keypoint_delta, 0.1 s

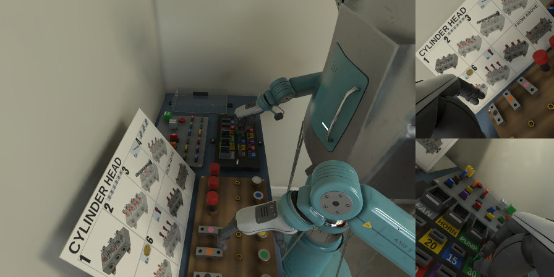R 125 616 776, -11 99 1, -98 -11 17, 0, tips 15 42 122, 16 54 126, 6 45 63. L 91 500 265, 3 100 0, 100 -3 -8, 96, tips 15 12 123, 21 -106 124, 4 -106 125. Base. Camera 647, 0 64 77, 100 0 0

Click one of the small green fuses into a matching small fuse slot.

R499505501505500501505500501t503518492i504479490m500500500 L499500501500500499500500499
